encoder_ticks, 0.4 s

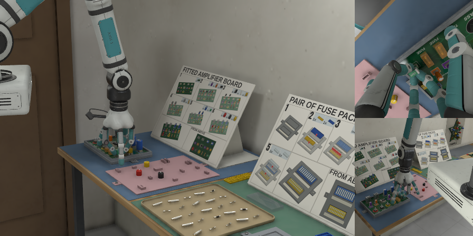R joints -27 45 119 17 16 -7, 432 212 31, -3 7 -100, 95 30 -1, 7, tips 0 -12 146, 90 -29 145, 6 10 145, -6 10 146, -91 -30 145. Torso joints 761. Base. Camera 228 -1583 650, 21 94 -27, 98 -22 0
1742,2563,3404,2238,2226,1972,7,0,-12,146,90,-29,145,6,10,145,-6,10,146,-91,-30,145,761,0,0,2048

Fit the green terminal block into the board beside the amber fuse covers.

1741,2576,3397,2243,2221,1967,0,0,10,130,90,-29,145,0,-8,134,0,-8,135,-91,-30,145,761,0,0,2048
